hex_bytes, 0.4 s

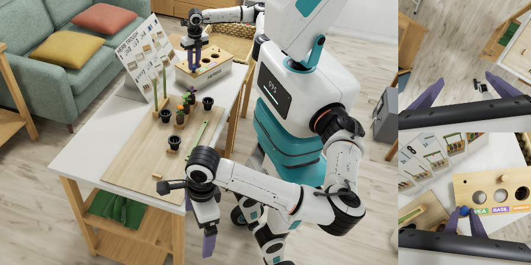R 10 941 1426, 0 100 0, 86 0 51, 28. L 28 786 444, 0 100 0, -32 0 95, 128. Base. Camera 1874, 3 70 71, 100 -4 0

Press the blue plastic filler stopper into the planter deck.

7FC7FB82C800800800FFF800800800800800800000800800800
